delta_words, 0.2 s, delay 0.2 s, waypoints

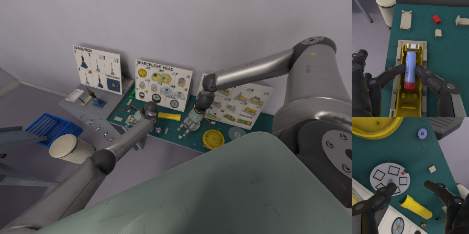R 103 637 349, -13 99 -3, -74 -12 -66, 48, tips 0 -34 144, 23 102 129, 0 32 146, -23 102 129. L -282 700 428, -63 76 17, 31 5 95, 15, tips 0 17 145, 23 -79 145, 0 -16 146, -23 -79 145. Base. Head -23 57. Camera 748, 0 84 54, 100 0 0

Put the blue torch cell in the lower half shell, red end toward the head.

R right 0 tipaway 0 open 1t500500500i500500500m500501500r500499500 L down 1 tipaway 1 open 9t500505500i500499500m500496500r500499500 B500500500 E503500
